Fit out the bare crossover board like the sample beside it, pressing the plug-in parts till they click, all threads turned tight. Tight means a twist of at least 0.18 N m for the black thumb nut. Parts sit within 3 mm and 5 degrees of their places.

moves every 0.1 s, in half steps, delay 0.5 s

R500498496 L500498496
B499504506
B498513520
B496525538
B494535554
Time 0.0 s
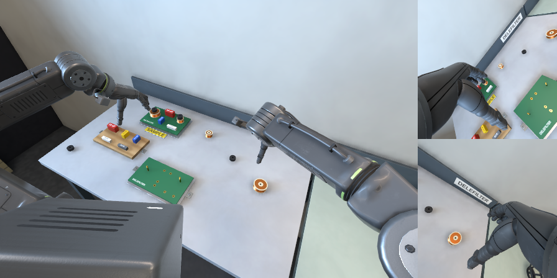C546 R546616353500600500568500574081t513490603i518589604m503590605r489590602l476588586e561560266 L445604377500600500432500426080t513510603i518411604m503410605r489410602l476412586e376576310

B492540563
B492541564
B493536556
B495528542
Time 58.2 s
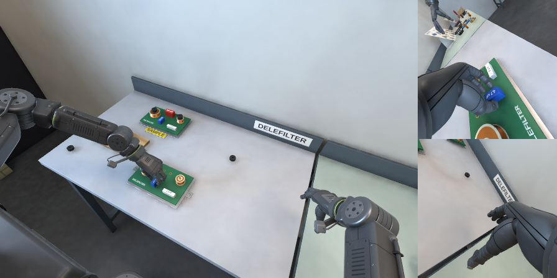C546 R576644319500600500495500600081t513490603i518589604m503590605r489590602l476588586e540596233 L453669362506600502409505541026t512480604i520442605m501440605r491465550l482466545e361598373

L379488639497418503500
L376494642497416503500e418514463
L373496644497416503500r500501501e428522465
L373500646497414503500e443522471
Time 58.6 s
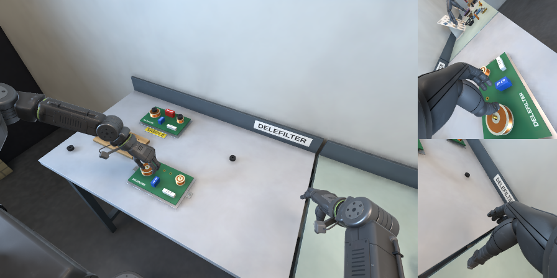C546 R576644319500600500495500600081t513490603i518589604m503590605r489590602l476588586e540597233 L445662371505600502403504524033t513483604i520437605m505438605r491466553l482467549e352592370

L373502646499414504500
L373504644500416502500
L379506639500418502500
L390506625500426502500
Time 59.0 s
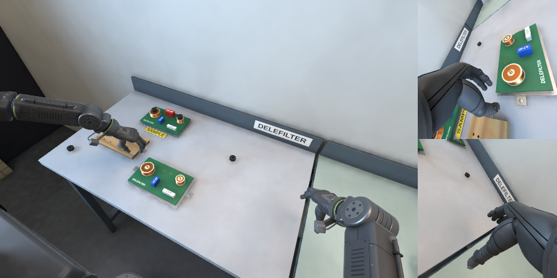C546 R576643319500600500495500600081t513490603i518589604m503590605r489590602l476588586e540597233 L428659391503600502402503482034t513484604i520437605m505438605r491466555l482467550e337591365

L404506608500436502500e512502509
L426504584500450502500e518498512
L445504561500462502500
L465502537
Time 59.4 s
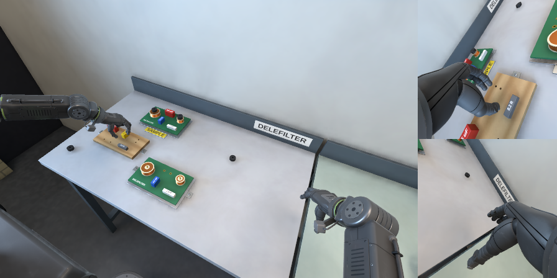C546 R576643319500600500495500600081t513490603i518589604m503590605r489590602l476588586e540596233 L409659414501600501419502441034t513484604i520437605m505438605r492467555l482467550e329595360

hold
L492498506502494500500
L498498502
hold
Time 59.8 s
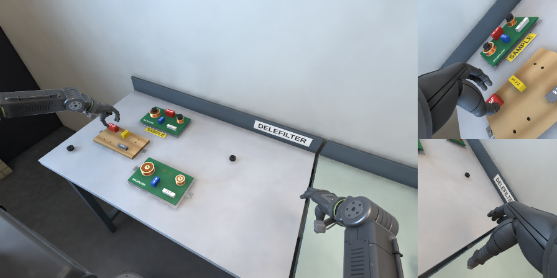C546 R576643319500600500495500600081t513490603i518589604m503590605r489590602l476588586e540596233 L393660431501600500445500416034t513484604i520437605m505438605r492467555l482467550e329595361

hold
L502512498
L504528499t500498500i500503500m500502500
L505546497t500496500i500505500m500504500
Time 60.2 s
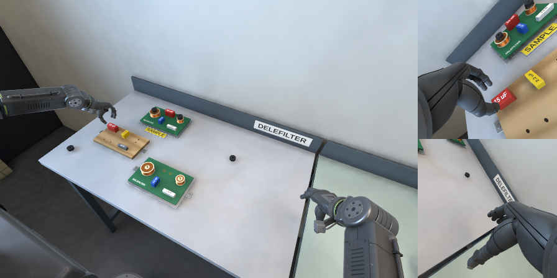C546 R576644319500600500495500600081t513490603i518589604m503590605r489590602l476588586e540596233 L389661436500600500453500411034t513484604i520437605m505438605r492467555l482467550e330595361

L503560497t500496500e514530511
L500558498t500496500i500505500m500504500
L498550498t500497500i500505500m500504500
L498532498t500497500i500505500m501504500
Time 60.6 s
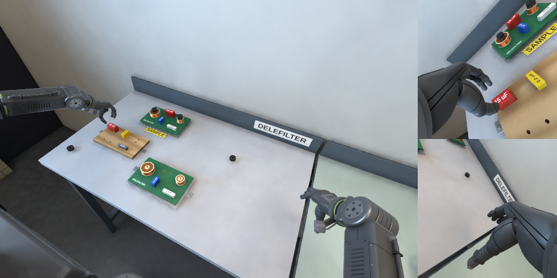C546 R576644319500600500495500600081t513490603i518589604m503590605r489590602l476588586e540596233 L389661436500600500454500411034t513484604i520437605m505438605r492467555l482467550e331595361

Lt500497500i500505500m501504500
L498506498t500496500i500503500m500504500
Lt500501500i500499500m500504500
L498502498498500500500t500497499i499502499m500501499
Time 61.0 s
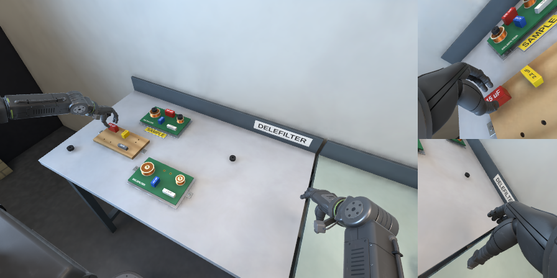C546 R576644319500600500495500600081t513490603i518589604m503590605r489590602l476588586e540596233 L390669436500600500454500411026t513480604i520442605m505442605r492467555l482467550e332599363

L498498498t501492498i499505499m500502499r500499498l501500499
L498482500t501487497i499507498m500503498r500500497l501500498
L498464500m499504498
L498450500t501488497m499505498r500500498l501500498
